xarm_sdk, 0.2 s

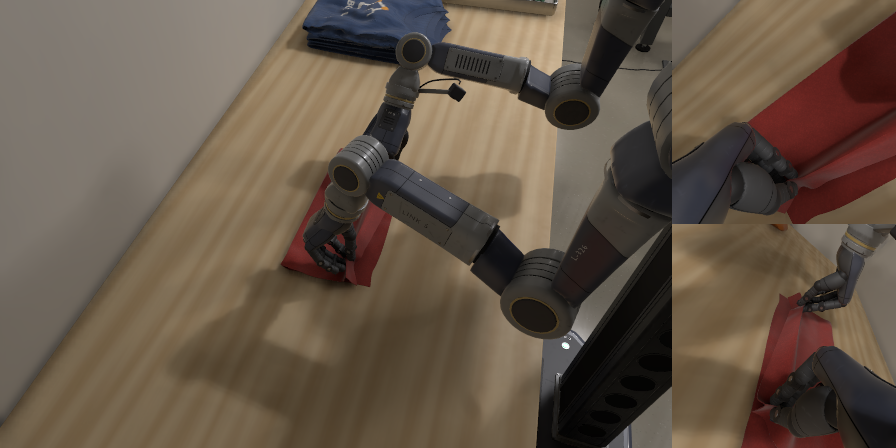R 437 -101 30, 0 0 -100, 20 98 0, 0, tips 14 37 126, 22 50 125, 4 52 126, -12 47 122, -28 48 109. L 460 126 32, -38 -1 -93, -93 -3 38, 0, tips 15 -38 125, 22 -52 126, 3 -51 126, -13 -47 122, -27 -49 110. Base. Camera 280 662 778, 22 -61 -76, -95 -31 -3
right.set_servo_cartesian([437.2, -100.9, 29.9, 179.7, 0.0, 168.7])
right.set_gripper_position(0)
right.move_thumb(14.4, 36.6, 125.7)
right.move_index(21.7, 49.8, 125.5)
right.move_middle(4.0, 52.4, 125.5)
right.move_ring(-12.5, 47.4, 121.9)
right.move_little(-27.9, 48.5, 109.3)
left.set_servo_cartesian([460.0, 126.2, 32.4, 157.9, 0.3, -88.3])
left.set_gripper_position(0)
left.move_thumb(14.9, -38.3, 124.8)
left.move_index(21.8, -51.6, 126.1)
left.move_middle(3.5, -50.9, 125.8)
left.move_ring(-12.5, -47.1, 122.0)
left.move_little(-27.2, -49.1, 109.6)
base.move(0.0, 0.0, 0.0)

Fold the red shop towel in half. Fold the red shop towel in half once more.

right.set_servo_cartesian([436.4, -104.8, 30.0, 179.7, 0.0, 168.7])
right.move_thumb(15.4, 38.1, 123.7)
right.move_index(21.2, 56.3, 125.9)
right.move_middle(4.0, 58.9, 125.6)
right.move_ring(-13.5, 58.4, 122.9)
right.move_little(-29.9, 59.0, 110.7)
left.set_servo_cartesian([460.5, 126.2, 33.1, 158.2, 0.2, -88.3])
left.move_thumb(15.4, -40.3, 122.8)
left.move_index(20.8, -54.1, 125.1)
left.move_middle(4.0, -56.4, 125.3)
left.move_ring(-13.0, -58.1, 123.0)
left.move_little(-29.2, -57.6, 110.1)
